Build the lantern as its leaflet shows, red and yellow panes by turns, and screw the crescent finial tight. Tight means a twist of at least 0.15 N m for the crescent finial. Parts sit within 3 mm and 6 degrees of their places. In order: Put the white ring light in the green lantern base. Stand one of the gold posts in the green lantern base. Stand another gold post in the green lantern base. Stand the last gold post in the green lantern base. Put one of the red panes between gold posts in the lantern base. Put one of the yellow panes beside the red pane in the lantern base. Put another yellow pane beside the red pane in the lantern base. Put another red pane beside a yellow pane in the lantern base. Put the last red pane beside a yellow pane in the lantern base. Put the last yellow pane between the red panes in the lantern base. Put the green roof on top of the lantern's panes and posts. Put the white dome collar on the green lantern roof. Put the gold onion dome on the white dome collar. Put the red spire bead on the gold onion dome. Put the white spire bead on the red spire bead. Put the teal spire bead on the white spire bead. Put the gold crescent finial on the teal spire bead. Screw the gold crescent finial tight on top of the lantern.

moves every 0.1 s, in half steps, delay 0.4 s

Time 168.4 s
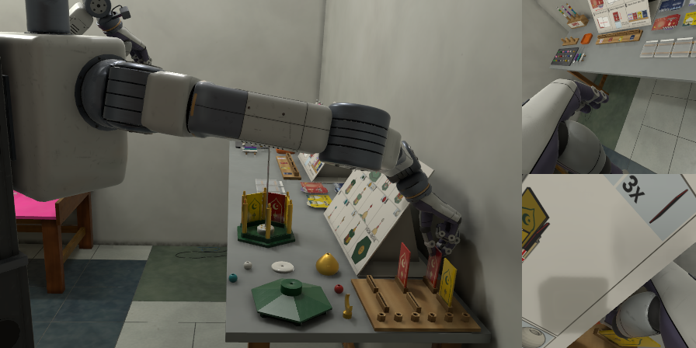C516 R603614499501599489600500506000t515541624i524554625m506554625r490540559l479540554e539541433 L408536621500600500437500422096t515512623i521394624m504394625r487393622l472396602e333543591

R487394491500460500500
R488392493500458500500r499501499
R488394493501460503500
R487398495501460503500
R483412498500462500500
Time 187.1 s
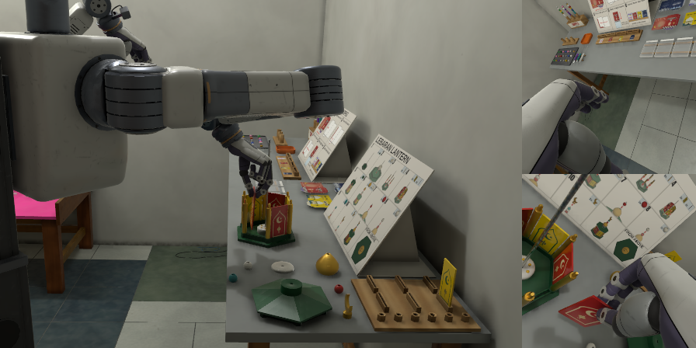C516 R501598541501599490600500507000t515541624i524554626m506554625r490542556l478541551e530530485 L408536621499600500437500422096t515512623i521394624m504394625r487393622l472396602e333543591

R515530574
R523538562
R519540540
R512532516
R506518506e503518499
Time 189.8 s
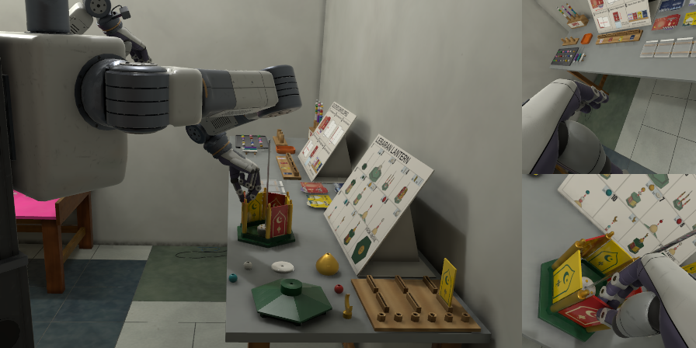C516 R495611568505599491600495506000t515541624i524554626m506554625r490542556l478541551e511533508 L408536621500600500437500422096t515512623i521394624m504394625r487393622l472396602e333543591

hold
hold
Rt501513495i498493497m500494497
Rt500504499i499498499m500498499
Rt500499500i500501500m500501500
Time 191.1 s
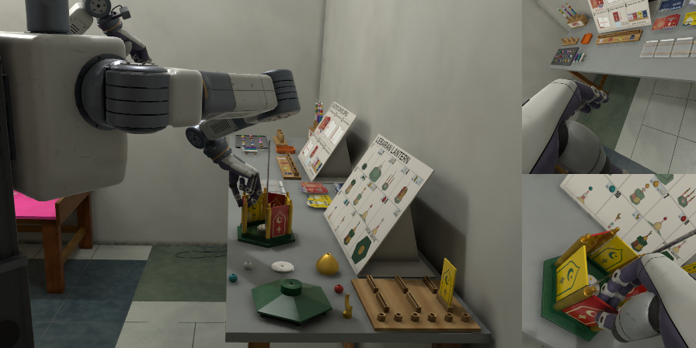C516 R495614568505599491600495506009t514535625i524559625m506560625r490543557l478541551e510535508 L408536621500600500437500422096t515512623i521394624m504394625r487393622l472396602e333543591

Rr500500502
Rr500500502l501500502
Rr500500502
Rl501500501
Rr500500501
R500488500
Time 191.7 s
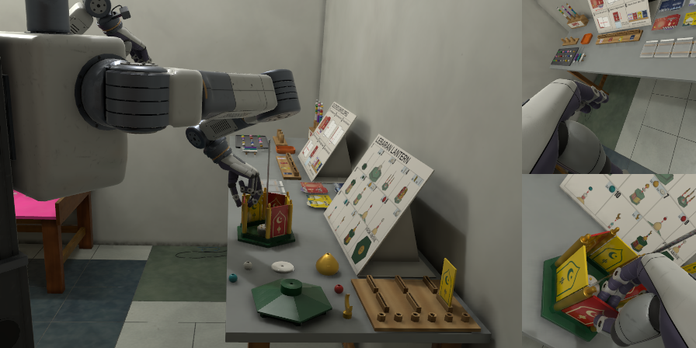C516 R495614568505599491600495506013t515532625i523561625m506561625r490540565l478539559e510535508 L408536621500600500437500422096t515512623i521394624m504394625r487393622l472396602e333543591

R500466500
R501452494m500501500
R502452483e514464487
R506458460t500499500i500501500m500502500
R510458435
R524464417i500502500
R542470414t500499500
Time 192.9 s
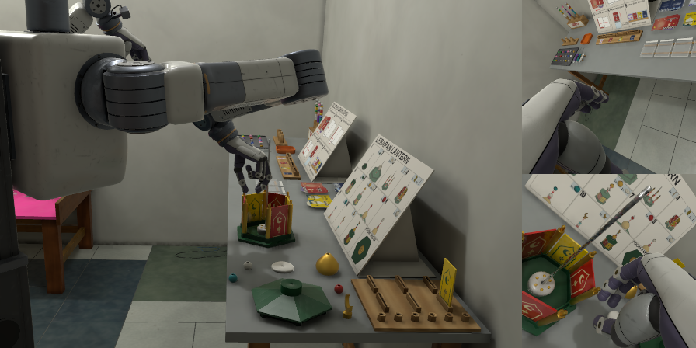C516 R501598550505599491600495506016t515531625i524563625m506563625r490540566l479539559e522524495 L408536621500600500437500422096t515512623i521394624m504394625r487393622l472396602e333543591

R590502437e532490406
R588502438e525492407
R589504439499500502500e520498404
R589504439e514500406
R590502437e509502407
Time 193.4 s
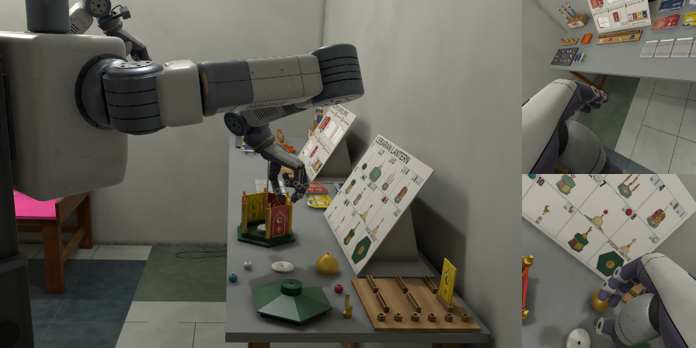C516 R524598533504599491600496506017t515531625i524563625m506563625r490540566l479539559e535521472 L409536621500600500437500422096t515512623i521394624m504394625r487393622l472396602e333543591

R590502437e504504412
R591502436e500508411
R590502437499500502500e496510423
R590504437e493512428
R591506440e491518432
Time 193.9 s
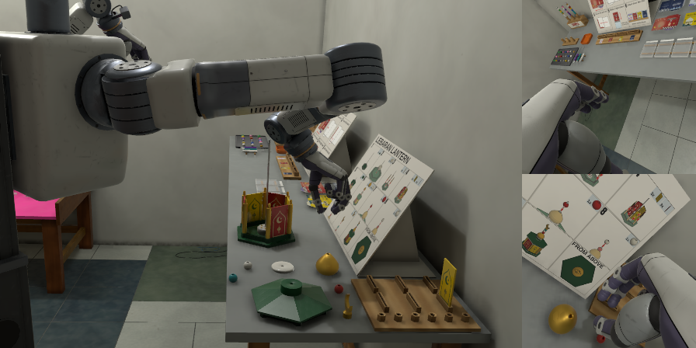C516 R547599517503599490600497506017t515531625i524563625m506563625r490540566l479539559e540520448 L408536621500600500437500422096t515512623i521394624m504394625r487393622l472396602e333543591

R591508440e489524435
R592510438500500500500
R593512441
R590514442
R593514441500500500500
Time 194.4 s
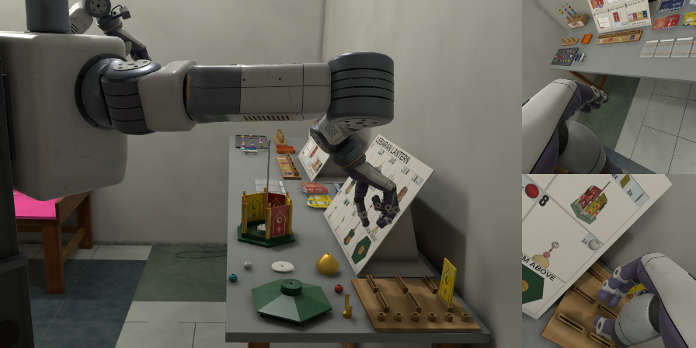C516 R570600501502599490600499506017t515531625i524563625m506563625r490540566l479539559e539523428 L408536621500600500437500422096t515512623i521394624m504394625r487393622l472396602e333543591

R586514446
R577514450500502500500e497500494
R555518466
R533522481500500500500
R514524491
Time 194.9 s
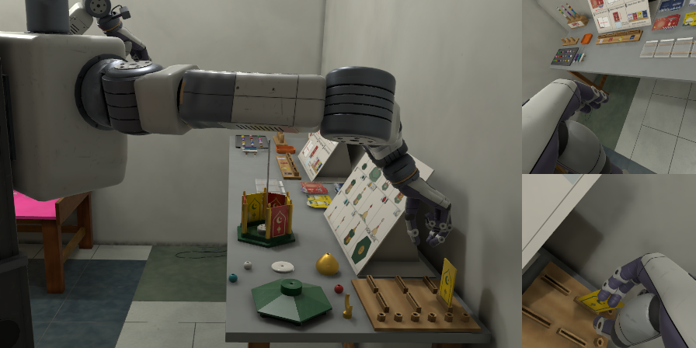C516 R591603487501599490600499507017t515531625i524563625m506563625r490540566l479539559e536527417 L408536621500600500437500422096t515512623i521394624m504394625r487393622l472396602e333543591

hold
R501504498
hold
hold
R501512503i500499500
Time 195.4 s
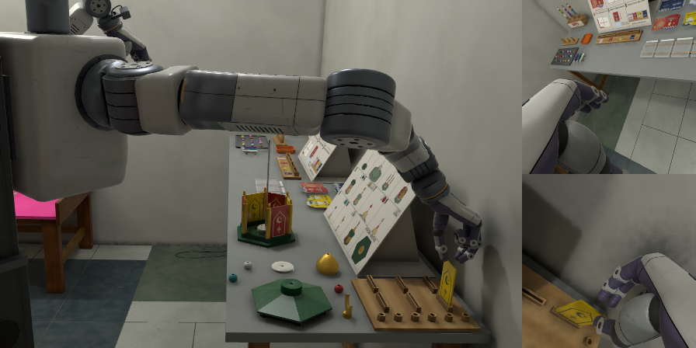C516 R604609479500599489600500506017t515531625i524563625m506563625r490540566l479539559e537528418 L408536621500600500437500422096t515512623i521394624m504394625r487393622l472396602e333544591

R500522504t500502500
R501528503t500506498i500497499m500498499r500500499l500500499
R499526502t500501500i500499500m500499500r500500501l500499500
R500516500
R500506500r500500501l500500501
hold
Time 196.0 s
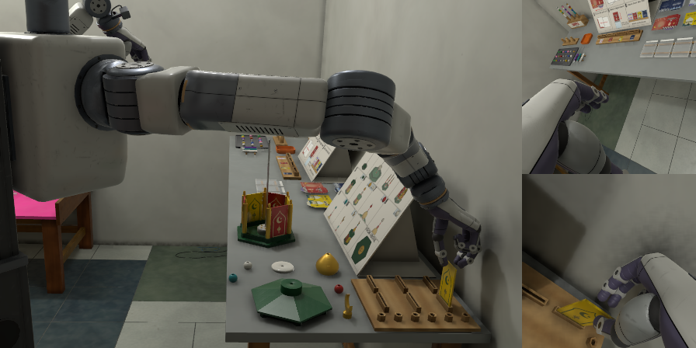C516 R604611480501599490600500506016t515532625i524562625m506563625r490540566l479539559e537529419 L408536621500600500437500422096t515512623i521394624m504394625r487393622l472396602e333544591

Rt500505500i500495500m500496500
Rt500506500
Rt500506500i500494500m500495500
Rt500505500i500494500m500495500
Rt500505500i500494500m500495500
Rt500505500m500495500
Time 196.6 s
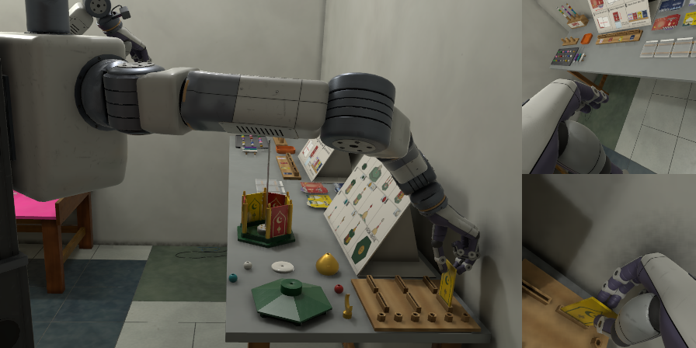C516 R604614480501599489600500506013t515533625i524561626m506561625r490540566l478539560e537530420 L408536621500600500437500422096t515512623i521394624m504394625r487393622l472396602e333544591

Rt500503499i500497499m500499500
Rt501510496i499495498m500498498r500500499l501500499
Rt502517493i498492496m499495496r500500497l501500497
Rt502520492i497490496m499493496
Rt502518493r500500497l501500497
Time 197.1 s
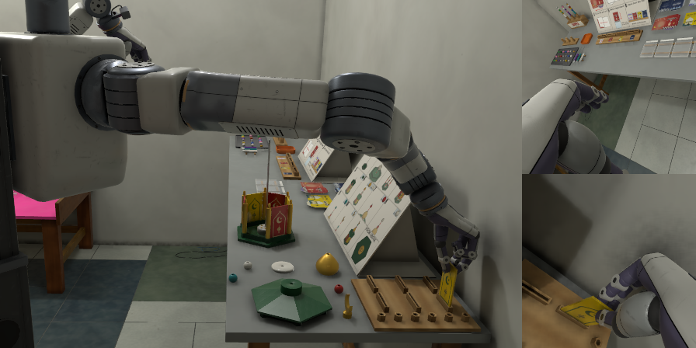C516 R604614480501599490600500506000t515539625i524554626m506554626r490540566l478539560e537530420 L408536621500600500437500422096t515512623i521394624m504394625r487393622l472396602e333544591

Rr500500497l501500497
R500490500
R500474500r500500497l500500498
R494466503r500500497l500500498
R484472509500496500500
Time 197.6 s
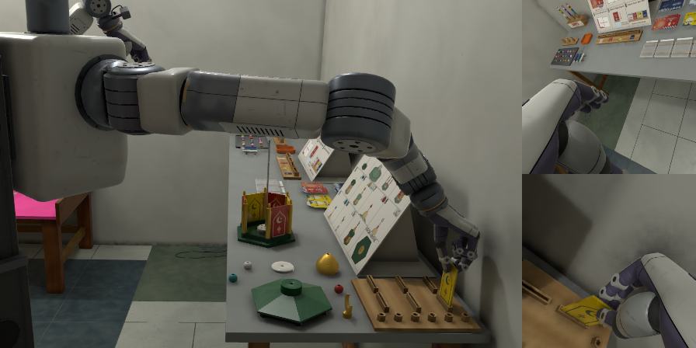C516 R604614480501599489600500506000t515541624i524553626m506554625r490540563l479539557e537530420 L408536621500600500437500422096t515512623i521394624m504394625r487393622l472396602e333544591

R464480521500490500500r500501497l500501498
R441486534500482500500e493490483
R419486545500478500500e493488483
R406484552500474500500
R401482553499472502500r500501499l500501499
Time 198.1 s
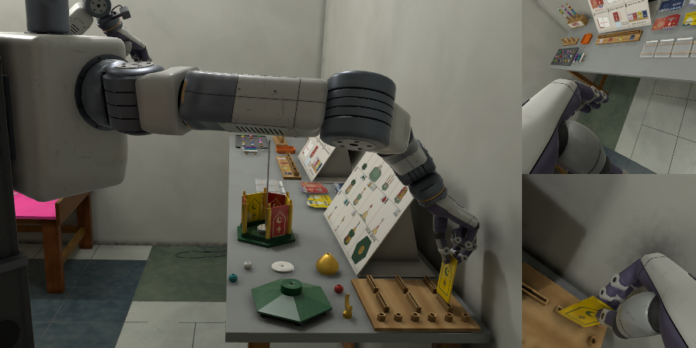C516 R603609481501599490600500507000t515540624i524553626m506554625r490540559l479539553e537529418 L408536621500600500437500422096t515512623i521394624m504394625r487393622l472396602e333544591

R403482554499472502500
R403482554502472501500
R400484555502472501500r499501499e503490511
R401484553499472502500
R401484558499472502500
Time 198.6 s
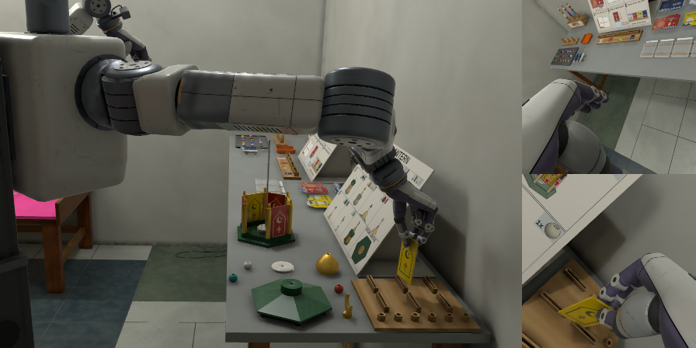C516 R583605492503599490596500526000t515540624i524553626m506554625r490541557l479540552e535528415 L408536621500600500437500422096t515512623i521394624m504394625r487393622l472396602e333544591

R403490562499472502500
R407494564500472500500e513490557
R409498567500472500500e514486562
R412502571502474501500e512490575
R412506571501474503500e510494578
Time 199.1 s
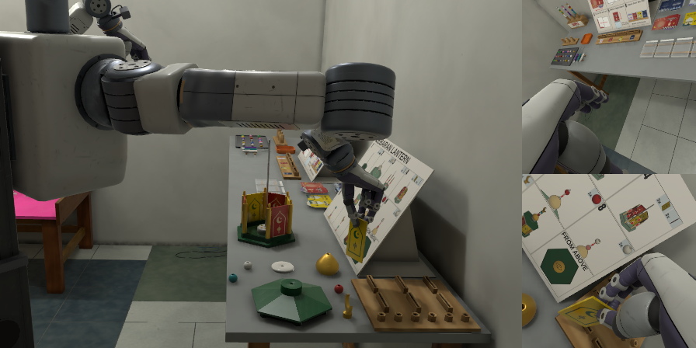C516 R560601504505599491588500547000t515541624i524553626m506554625r490542556l478541551e537526418 L408536621500600500437500422096t515512623i521394624m504394625r487393622l472396602e333543591

R411506573499472502500e507496583
R410504574500472500500e503498588
R413506574500472500500e497500589
R414504572502472501500e492498591 Le500498500
R413504574502472501500e487498593
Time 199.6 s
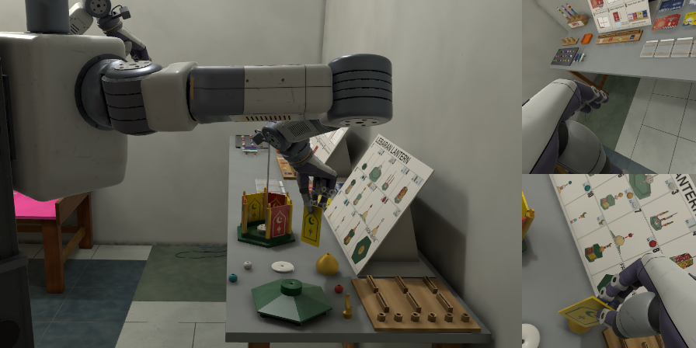C516 R534600523507599493573500569000t515541624i524553626m506554625r490542556l478541551e540524436 L408536621500600500437500422096t515512623i521394624m504394625r487393622l472396602e333543591

R420508568500476500500e485502587
R437514559500480500500e483508575
R461520547500486500500
R482532529
R495530513502496501500
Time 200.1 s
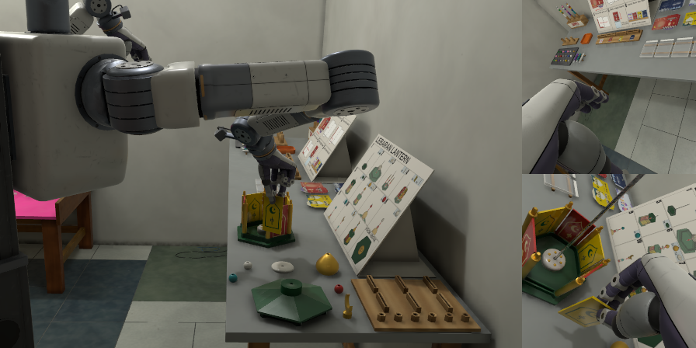C516 R512601542509599495553500585000t515541624i524553626m506554625r490542556l478541551e539523459 L409536621500600500437500422096t515512623i521394624m504394625r487393622l472396602e333543591

R501516503502498501500
hold
hold
hold
R503500511505506498500
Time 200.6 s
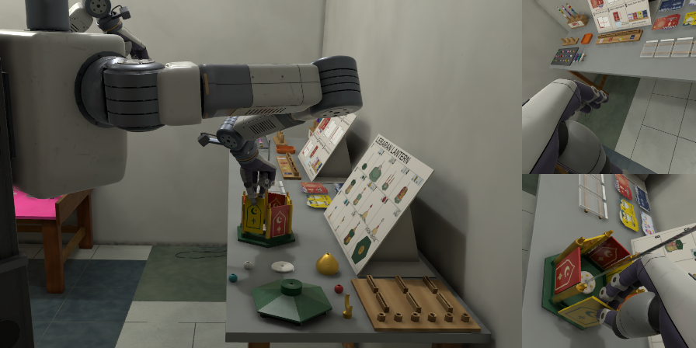C516 R502607553510599495544500590000t515541624i524553626m506554625r490542556l478541551e535527472 L408536621500600500437500422096t515512623i521394624m504394625r487393622l472396602e333543590

R507502517510510498500
R507508517
R505510512504502500500
R502508505
hold
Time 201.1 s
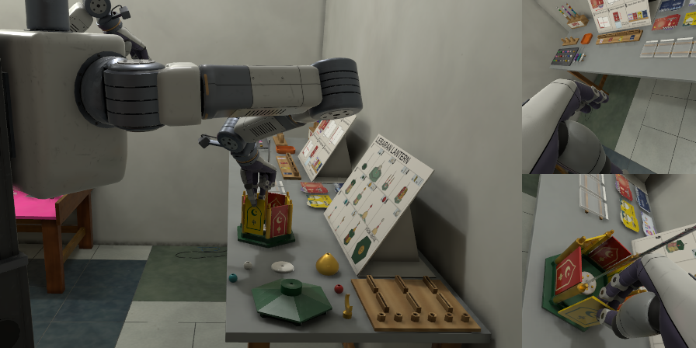C516 R503608553510599497545499589000t515541624i524553626m506554625r490542556l478541551e535528472 L408536621500600500437500422096t515512623i521394624m504394625r487393622l472396602e333543590

hold
hold
R503502499501500498500
R503506499
R501508498
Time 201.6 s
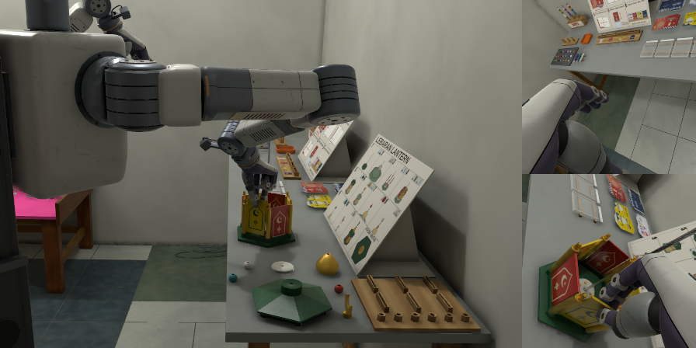C516 R504609556510600500547495588000t515541624i524553626m506554625r490542556l478541551e535530473 L408536621500600500437500422096t515512623i521394624m504394625r487393622l472396602e333543590

R500506500
R500506500i497489495r500501500l500501500
R500508500
R500510500
R500512500
R500512500
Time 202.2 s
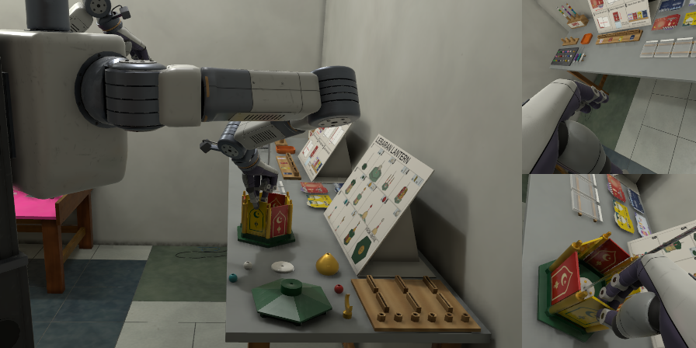C516 R504611556510599501547494588000t515541624i524553626m506554625r490542556l478541551e535531473 L408536621500600500437500422096t515512623i521394624m504394625r487393622l472396602e333543590

R498512499
hold
R500502500
hold
hold
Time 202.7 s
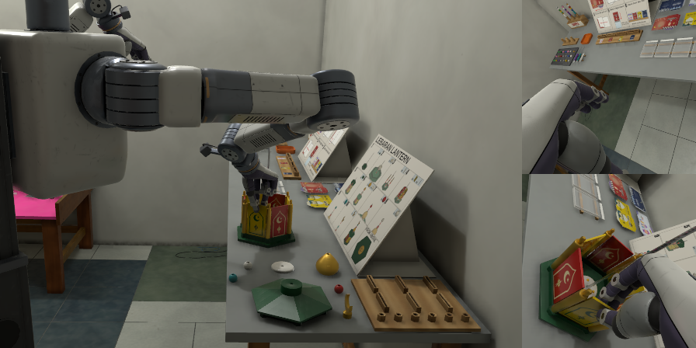C516 R504613556511599501547494588000t515540624i524553625m506554625r490543556l478542551e535533473 L408536621500600500437500422096t515512623i521394624m504394625r487393622l472396602e333543590

Rt501509497i499495498m500497499
Rt499500500i500499500m500499500
Rt500498500i500502500m500502500
Rt500496500i500504500m500504500
Rt500494500i500510501m500508500r500499502l500499501
Rt501494500i500507500r500500504l501498505
Rm500502500r500499504l500499503
Rt501499500i500500499r500497504l501498505
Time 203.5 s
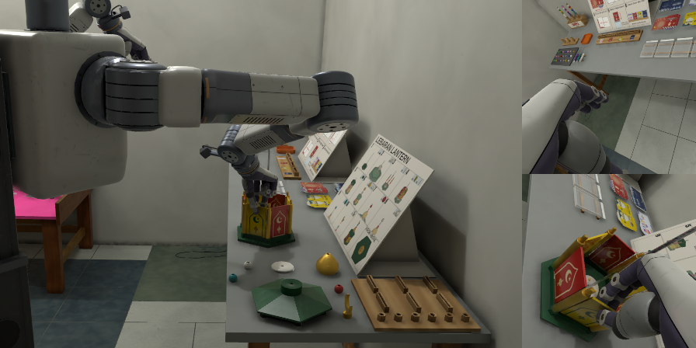C516 R504614556511599501547494588001t514538625i524554626m506555625r490543556l478542551e535533474 L408536621500600500437500422096t515512623i521394624m504394625r487393622l472396602e333543590

Rm500499500r500498504l500500503
Rr500499505
Rl500500502
hold
Rr500500501
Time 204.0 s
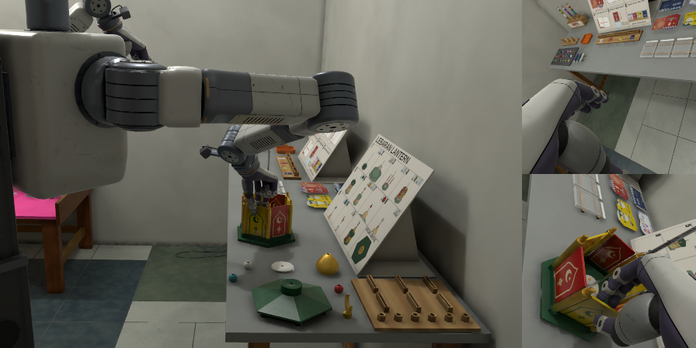C516 R504614556510599501547494588014t515532625i524561626m506561625r490541561l478540555e535533473 L408536621500600500437500422096t515512623i521394624m504394625r487393622l472396602e333543590

hold
Rl501500501
R500496500
R500480500e501480503
R500462500l500499500
R497454496500502500500
R494458490
R493468478501504503500
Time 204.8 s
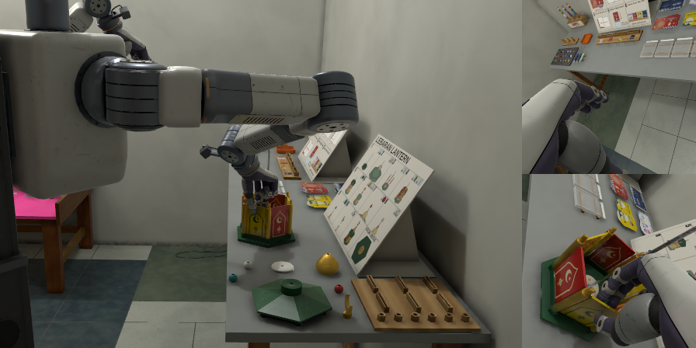C516 R504614556510599501547494588013t515533625i524561625m506561625r490540566l478540559e535533473 L408536621500600500437500422096t515512623i521394624m504394625r487393622l472396602e333543590

R494480469503506504500
R499490477
R498496492502502501500
R500500500
hold
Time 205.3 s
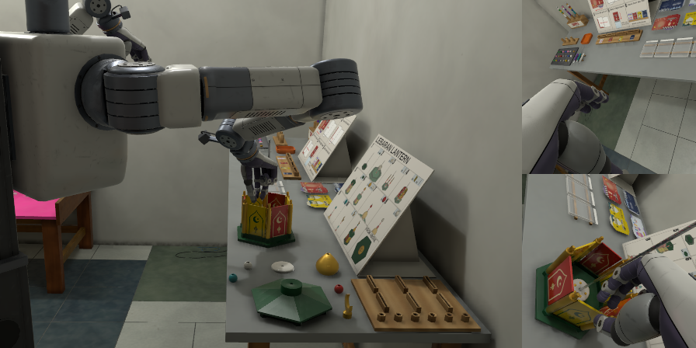C516 R503604554510600501549494587013t515533625i524561625m506561625r490540566l478539559e536527471 L408536621500600500437500422096t515512623i521394624m504394625r487393622l472396602e333544591

hold
hold
R500500500
Rt500495501i500506502m500497498
Rt499482502i498521503m499486486
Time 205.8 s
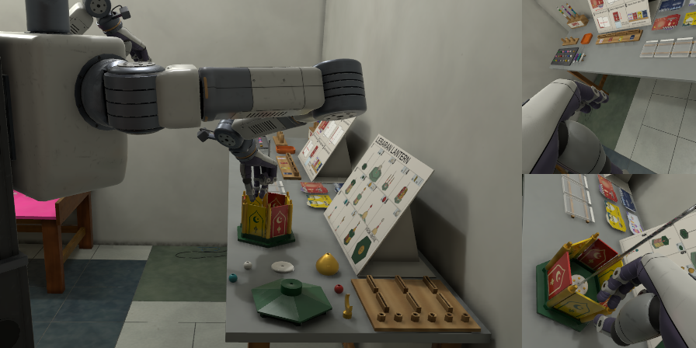C516 R503603551509600502551494586013t515533625i524561625m506561625r490540566l478539559e537527468 L408536621500600500437500422096t515512623i521394624m504394625r487393622l472396602e333544591

Rt499467501i496533501m499481466
Rt500463498i493536497m500487457
Rt501472496i494525495m501497466
Ri495512496
Rm501501494
hold
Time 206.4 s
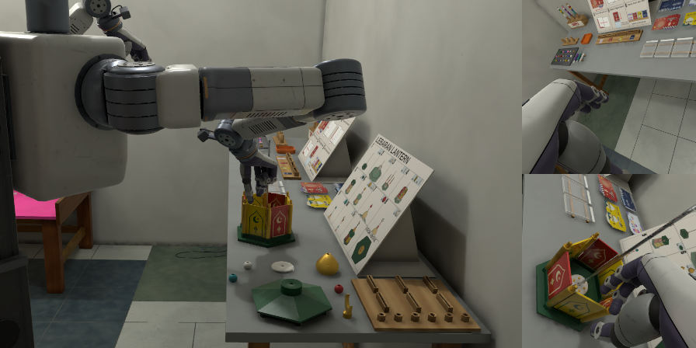C516 R503603551509600502551494586032t514516627i522581628m505546609r490540566l478539559e537527468 L408536621500600500437500422096t515512623i521394624m504394625r487393622l472396602e333544591

Rt500499500m500500499
hold
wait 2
R505498482503504504500t500504501i499500500
R512496465506508506500t500505501i500495501
R516496454507510508500t500503501i500497500e513498446
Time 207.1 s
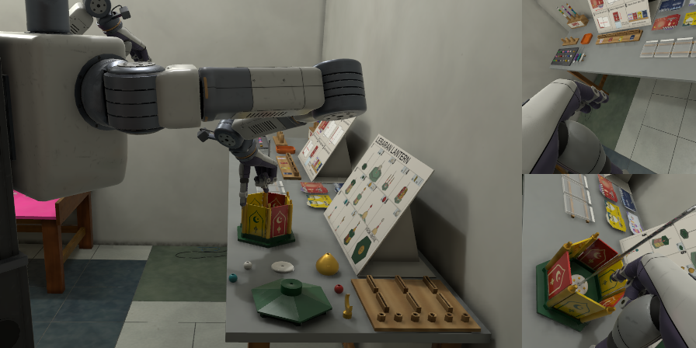C516 R503603551509600502551494586070t515488623i515601625m506543574r490540566l478539559e537527468 L408536621500600500437500422096t515512623i521394624m504394625r487393622l472396602e333544591

R515496451507512508500t499512501i500491500
R515494451507512508500t500509502i500496501m500500499r500500499
R515496451507512508500t500516502i500489502m500500497r500500497l501501498
R515498451509512509500t500504499i500495499m500500501r500500501l501500500
R516502449509512509500t500504498i500495498m500500501r500500501
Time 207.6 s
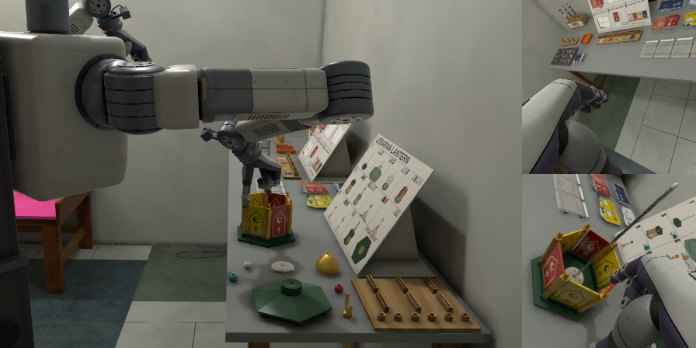C516 R505602544505600506556493583063t515492624i515597626m506543574r490540566l478539559e538528461 L408536621500600500437500422096t515512623i521394624m504394625r487393622l472396602e333544591

R516504445509514509500t500502498i500498498
R519508435509516509500t500502500i500498500
R523516419511520513500t500513500i501486500m500500498r500501498l500501498e488514391
R527522408515522515500t500504500i500495500m500501500r500501500l500501500e476514371
R529524400517524516500t501510499i501490499m500500498r500500498l500500499e462512359
